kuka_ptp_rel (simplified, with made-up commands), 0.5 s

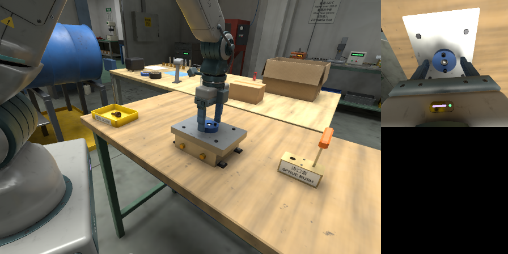R joints 8 27 22 110 -14 46 -90, 525 77 91, 0 -1 -100, 93 37 0, 80. Torso joints 511. Base. Camera 215 -352 342, 43 78 -46, 88 -47 4

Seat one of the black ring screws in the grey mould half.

PTP_REL {A1 -0.17, A2 0.41, A3 -0.19, A4 0.23, A5 -0.23, A6 -0.63, A7 0.21}
